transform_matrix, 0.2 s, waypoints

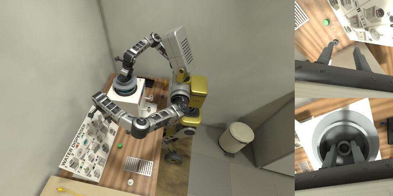R 454 18 373, 30 -4 -95, -10 -100 1, 34. L 500 300 264, 0 0 -100, 72 -69 0, 50. Base. Camera 138 751 1066, 13 -64 -76, -98 -18 -1
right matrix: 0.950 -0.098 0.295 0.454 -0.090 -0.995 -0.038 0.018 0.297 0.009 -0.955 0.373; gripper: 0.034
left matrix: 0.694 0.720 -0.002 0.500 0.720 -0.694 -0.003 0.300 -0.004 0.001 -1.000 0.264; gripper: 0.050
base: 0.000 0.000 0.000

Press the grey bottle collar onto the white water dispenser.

right matrix: 0.956 -0.010 0.292 0.446 -0.008 -1.000 -0.007 0.040 0.292 0.004 -0.956 0.363; gripper: 0.000
left matrix: 0.694 0.720 -0.002 0.500 0.720 -0.694 -0.004 0.300 -0.004 0.001 -1.000 0.265
